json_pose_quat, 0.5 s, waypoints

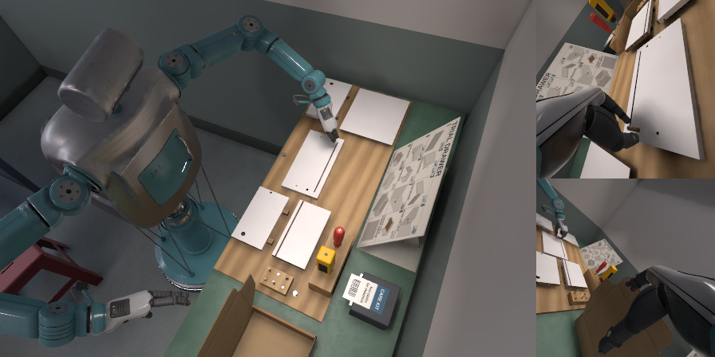R 416 -356 309, 32 28 -91, 68 59 42, 96, tips 15 -12 123, 21 106 124, 4 106 125. L 521 440 57, 17 14 -98, -71 71 -2, 11, tips 15 -28 124, 15 -66 125, 6 -43 72. Base. Camera 800 -371 1172, -32 42 -85, 89 45 -11
{"right": {"position": [0.416, -0.356, 0.309], "rotation": [0.091, 0.406, 0.888, 0.197], "gripper": 0.096, "thumb": [0.015, -0.012, 0.123], "index": [0.021, 0.106, 0.124], "middle": [0.004, 0.106, 0.125]}, "left": {"position": [0.521, 0.440, 0.057], "rotation": [0.105, -0.382, 0.918, 0.033], "gripper": 0.011, "thumb": [0.015, -0.028, 0.124], "index": [0.015, -0.066, 0.125], "middle": [0.006, -0.043, 0.072]}, "base": [0.000, 0.000, 0.000]}

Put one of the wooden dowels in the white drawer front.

{"left": {"position": [0.521, 0.440, 0.069], "rotation": [0.099, -0.372, 0.922, 0.032], "gripper": 0.012, "thumb": [0.015, -0.027, 0.125], "middle": [0.006, -0.044, 0.074]}}
